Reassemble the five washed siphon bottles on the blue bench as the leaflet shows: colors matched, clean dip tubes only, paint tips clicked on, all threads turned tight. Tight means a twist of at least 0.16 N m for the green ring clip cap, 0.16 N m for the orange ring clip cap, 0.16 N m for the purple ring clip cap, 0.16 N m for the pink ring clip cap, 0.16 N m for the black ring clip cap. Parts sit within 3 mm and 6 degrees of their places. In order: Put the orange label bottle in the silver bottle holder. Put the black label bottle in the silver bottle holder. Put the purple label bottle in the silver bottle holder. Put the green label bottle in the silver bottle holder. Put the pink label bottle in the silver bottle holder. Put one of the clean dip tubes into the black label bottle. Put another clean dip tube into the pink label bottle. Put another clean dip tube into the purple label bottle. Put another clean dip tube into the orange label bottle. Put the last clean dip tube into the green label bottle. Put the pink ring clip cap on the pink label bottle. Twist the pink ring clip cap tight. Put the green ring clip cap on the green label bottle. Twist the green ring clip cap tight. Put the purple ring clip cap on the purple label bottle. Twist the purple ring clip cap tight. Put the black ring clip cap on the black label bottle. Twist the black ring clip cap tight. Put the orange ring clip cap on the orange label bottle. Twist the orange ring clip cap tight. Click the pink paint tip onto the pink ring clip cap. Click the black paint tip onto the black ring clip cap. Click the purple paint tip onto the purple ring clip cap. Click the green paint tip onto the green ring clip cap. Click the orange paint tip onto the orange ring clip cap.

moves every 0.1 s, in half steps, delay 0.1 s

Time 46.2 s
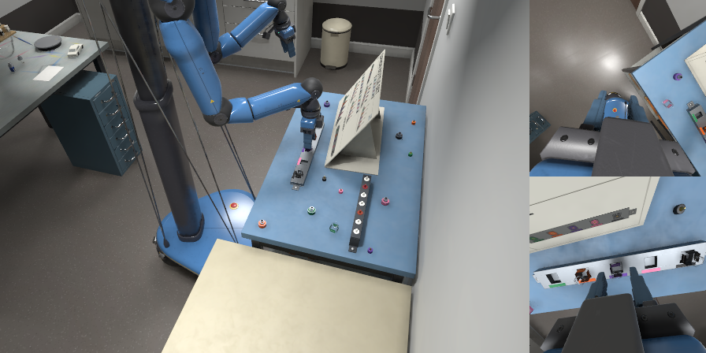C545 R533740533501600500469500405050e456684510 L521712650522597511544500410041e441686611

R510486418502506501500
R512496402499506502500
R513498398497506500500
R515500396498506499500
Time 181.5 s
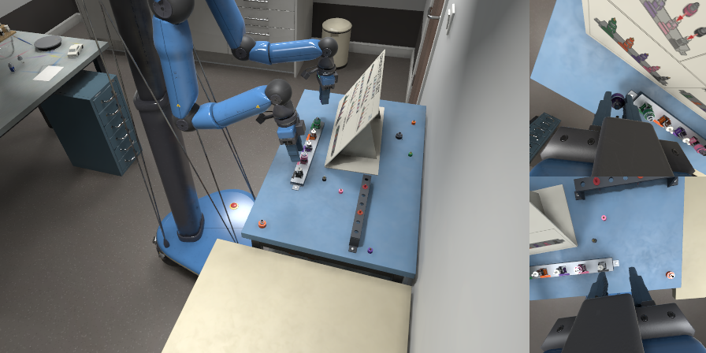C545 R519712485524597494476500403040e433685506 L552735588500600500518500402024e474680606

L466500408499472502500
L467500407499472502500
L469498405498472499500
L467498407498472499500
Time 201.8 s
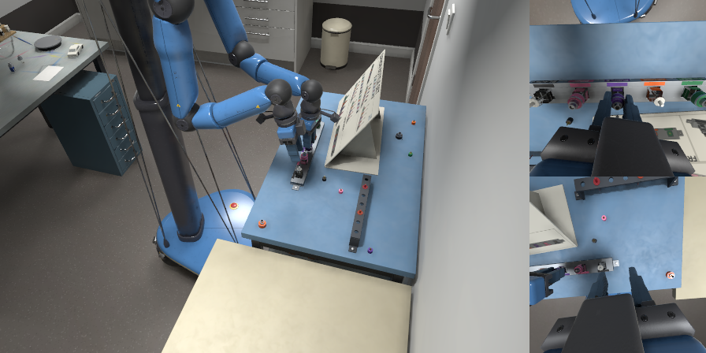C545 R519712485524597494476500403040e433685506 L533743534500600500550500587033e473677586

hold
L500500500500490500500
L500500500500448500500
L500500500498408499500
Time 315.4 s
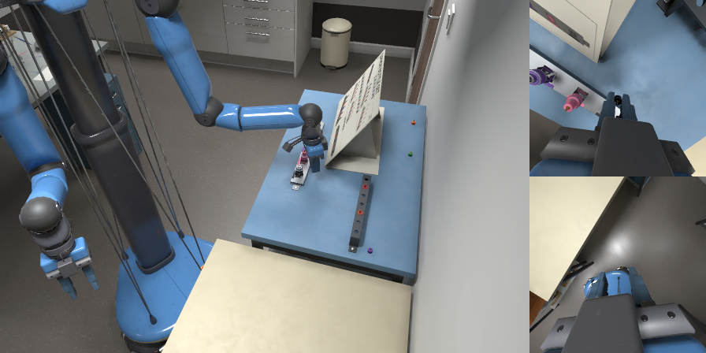C545 R385712370511597478412500453040e343685448 L534740499513599501510500401014e447684509

L452474505500548484500
L465486502499536489500
L477498502498524493500
L489502501498512496500
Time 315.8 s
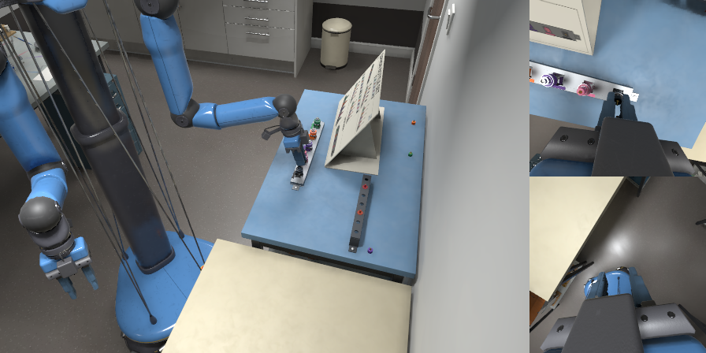C545 R385712371512597478412500453040e343685448 L523733500525596493473500404014e428686512

hold
hold
hold
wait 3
L498508499
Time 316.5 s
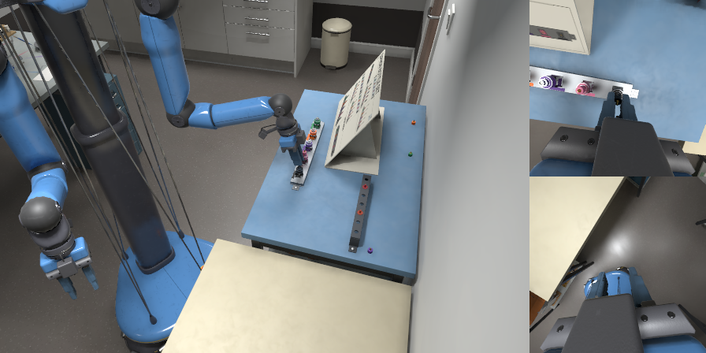C545 R385712371512597478412500453040e343685448 L522734500526596492470500405014e427686512

L498518499
L500516500
L500508500
L503504500
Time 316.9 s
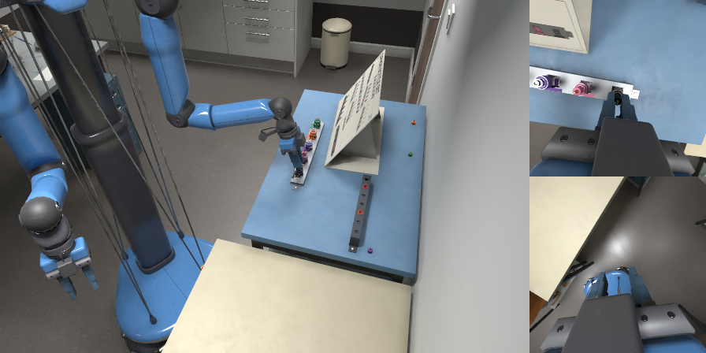C545 R385712371512597478412500453040e343685448 L522736500526596492470500405014e427686512

L504502498500500503500
L503502500504500514500
L503502500509500528500
L503502500511500534500
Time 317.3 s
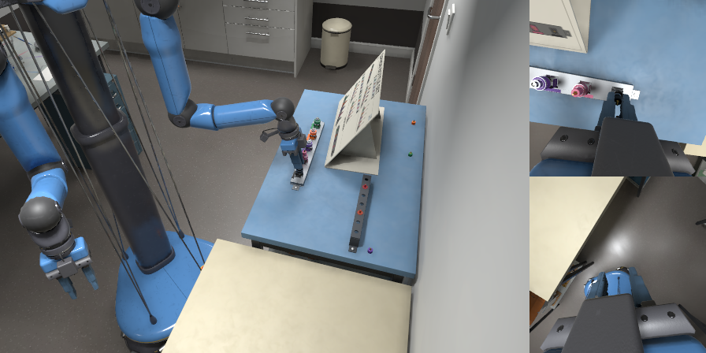C545 R384712371512597478412500453040e343685448 L522737500522597493470500405014e430686512

L500502500512500533500
L500500500506500521500
hold
hold
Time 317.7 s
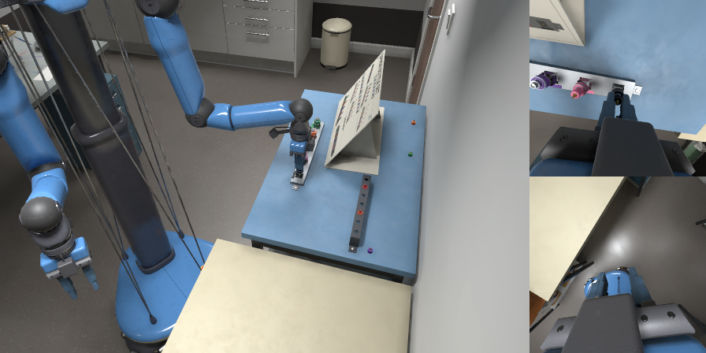C545 R385712370511597478412500453040e343685448 L523738500500600500470500405014e443684510

hold
hold
L500506500
L500512500
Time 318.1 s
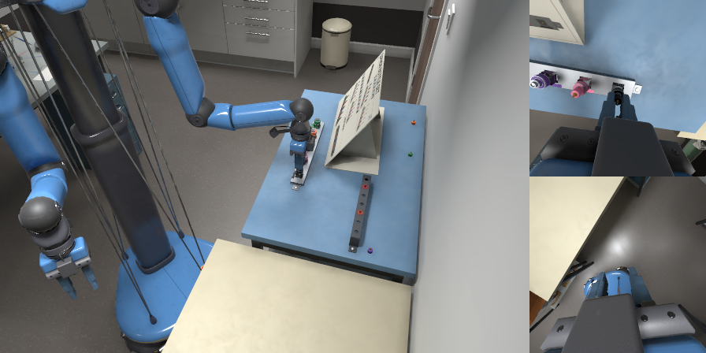C545 R384712371512597478412500453040e343685448 L522738500500600499470500405014e443684510

L500514500
L500520500
L500520500
L500520500
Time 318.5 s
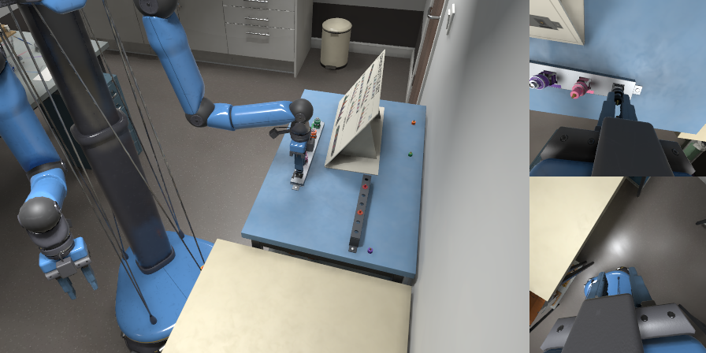C545 R384712370512597478412500453040e343685448 L522738500501600500470500405014e443684510

hold
hold
L500510500
L500502500502500501510
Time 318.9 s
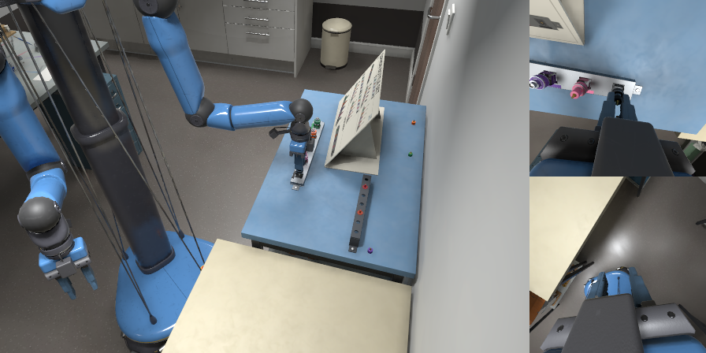C545 R384712371512597478412500453040e343685448 L522738500501600500470500405014e443684510

hold
L500500500
hold
hold
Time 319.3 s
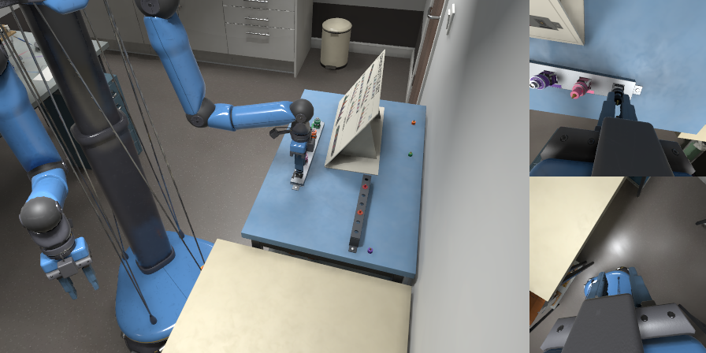C545 R385712371512597478412500453040e343685448 L522738500500600500470500405019e443684510

hold
hold
hold
L500480500500500500516
L501458498
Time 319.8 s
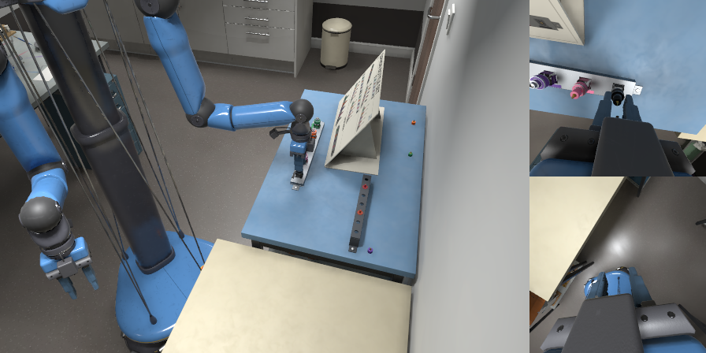C545 R385712370512597478412500453040e343685448 L522737500500600500470500405038e443684510

L512450482498502499500
L523450462498504499500
L535454441500506497500
L546458424498508496500
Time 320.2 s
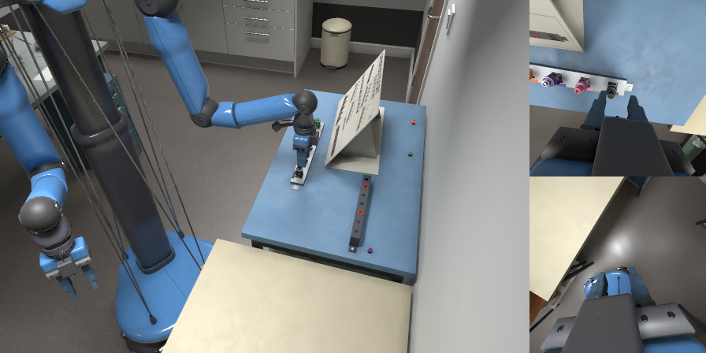C545 R384712371512597478412500453040e343685448 L527726492502600500467500406040e449683507

L551460418498508496500
L550460419498508496500
L548458418497508495500
L548458418497508495500
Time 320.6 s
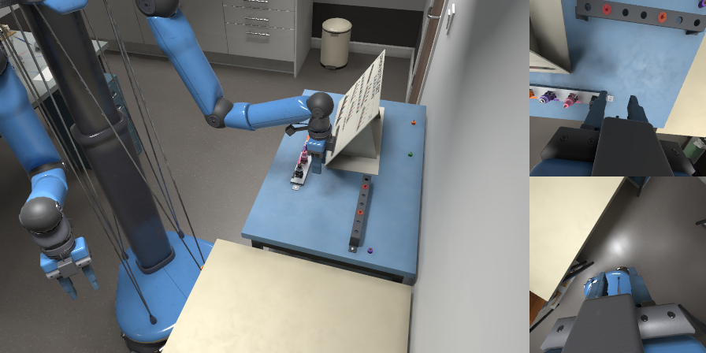C545 R385712370511597478412500453040e343685448 L538717474505600498461500408040e462678500

L550460419497508495500
L550460419497508495500
L548460418497508495500
L548460418497508495500
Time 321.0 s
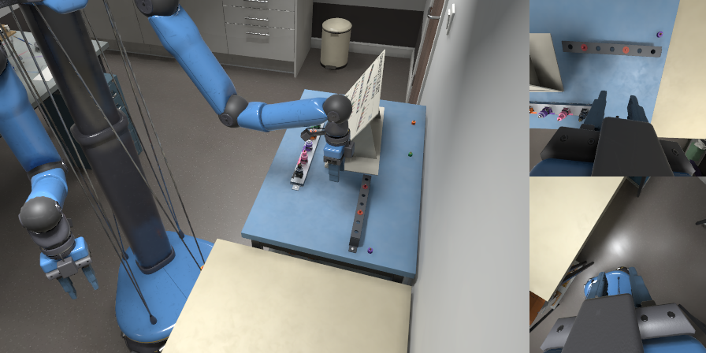C545 R385712371512597478412500453040e343685448 L548709458508600496456500410040e471673493

L551458418497508495500
L550458419497508495500
L548458418497508495500
L547460420497508495500
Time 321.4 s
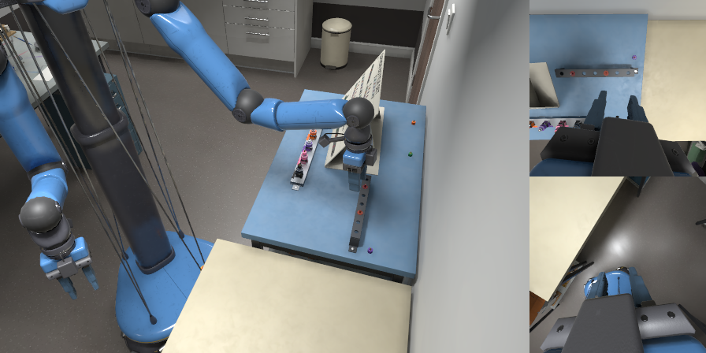C545 R385712370512597478412500453040e343685448 L559700439511599494451500413040e483661482

L544464427497506495500
L539472436497506497500
L529486454497504497500
L520498470
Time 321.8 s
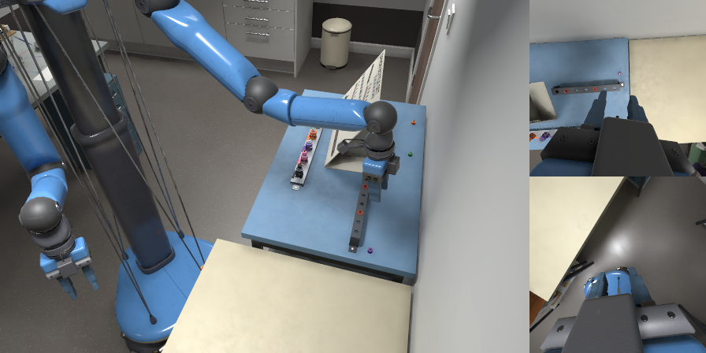C545 R385712370512597478412500453040e343685448 L569693423513599491446500416040e494643471

L509502486500502497500
hold
hold
hold
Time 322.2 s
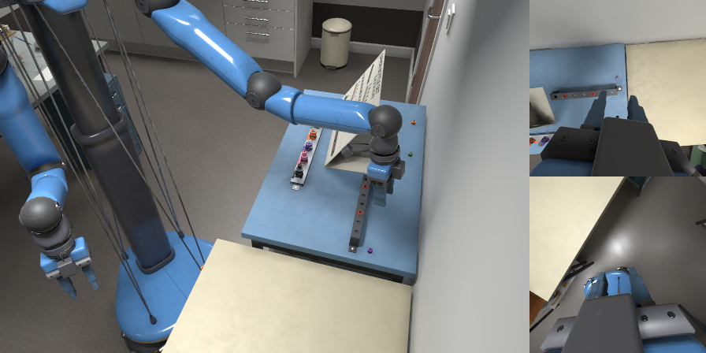C545 R385712370512597478412500453040e343685448 L570694421514599491446500416040e495641469

L502500501
hold
R500502500 L500502500
R500510500e500510500 L500510500e500510500
R499520502e500522500 L500520500e500522500
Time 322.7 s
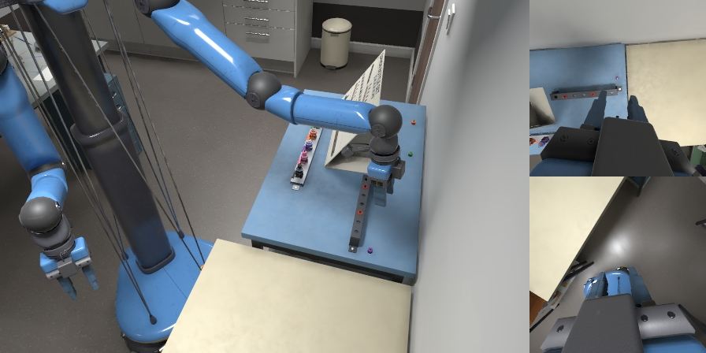C545 R385712370512597478412500453040e343685448 L570694421514599491446500416040e495641469

R499530502e500532500 L500530500e500532500
R500538500e500538500 L500538500e500538500
R501548498e499540502 L500548500e500542500
R500550500e497540503 L500550500e500542500
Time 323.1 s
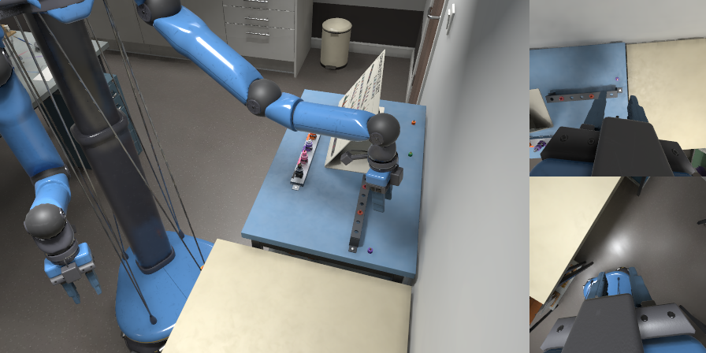C545 R385719371512597478412500453040e343692449 L570701421514599491446500416040e495647469

R499542502e499540502 L500542500e500540500
R499538502e500540500 L499538502e500540500
R500538500e500540500 L499538502e500540500
R500540500e500540500 L500540500e500540500
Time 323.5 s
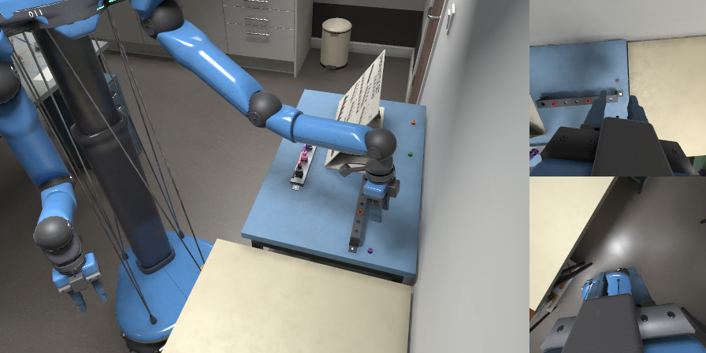C545 R385729371512597478412500453040e342701449 L570711421514599491446500416040e495656469

R500538500e500540500 L500538500e500540500
R500540500e500540500 L500538500e500540500
R500540500e500540500 L500540500e500540500
R500538500e500540500 L500538500e500540500
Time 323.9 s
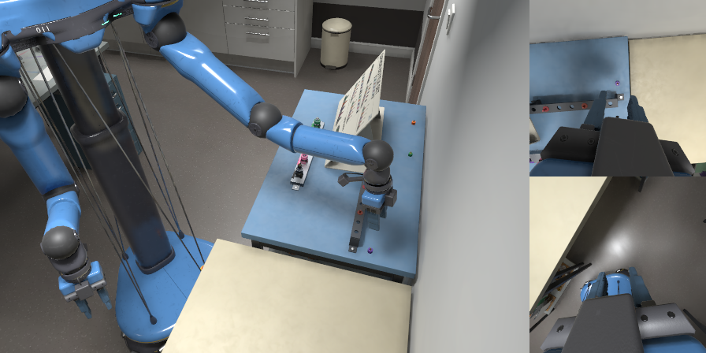C545 R385738370512597478412500453040e342710449 L570720421514599491446500416040e495665469

R500538500e500540500 L500538500e500540500
R500540500e500540500 L500538500e500540500
R499540502e500540500 L499538502e500540500
R499536502e500540500 L500536500e500540500
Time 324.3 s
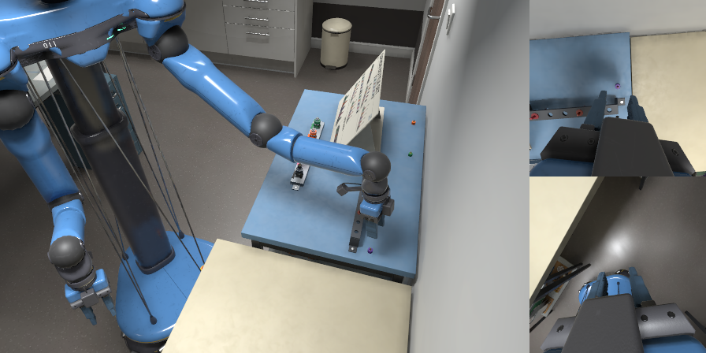C545 R385748370512597478412500453040e342721449 L570730421514599491446500416040e495677469

R500540500e500540500 L500542500e500540500
R500540500e501540498 L500540500e500540500
R500538500e500540500 L499538502e500540500
R500536500e501540498 L500536500e500540500
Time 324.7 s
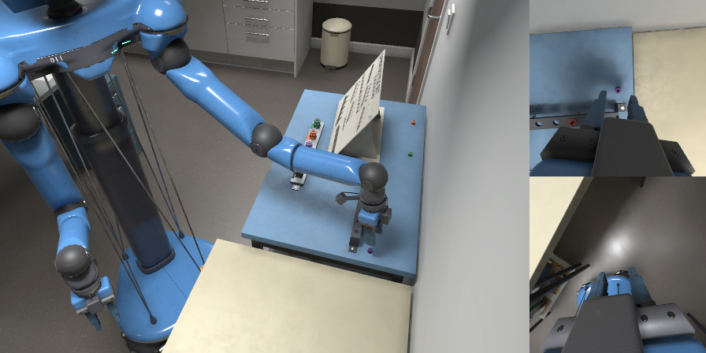C545 R385757371512597478412500453040e342730449 L570739421514599491446500416040e495686469

R500532500e503540497 L500532500e500540500
R500522500e504534495 L500522500e500534500
R500510500e503518497 Le500518500
hold
